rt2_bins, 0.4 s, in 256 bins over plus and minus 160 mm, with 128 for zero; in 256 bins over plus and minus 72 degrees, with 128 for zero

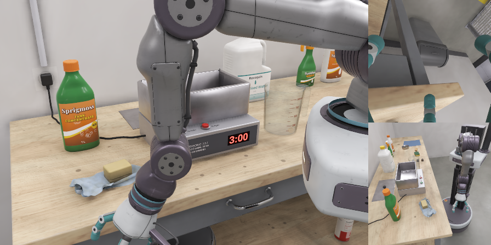R 441 174 -5, 41 18 -89, 65 63 43, 99, tips 0 -56 124, 49 28 124, -49 28 123. Camera 165 571 461, 31 -86 -40, -94 -34 -1

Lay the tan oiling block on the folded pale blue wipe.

0 129 133 117 134 116 127 43 128 128 128 128 128 128 128 128 128
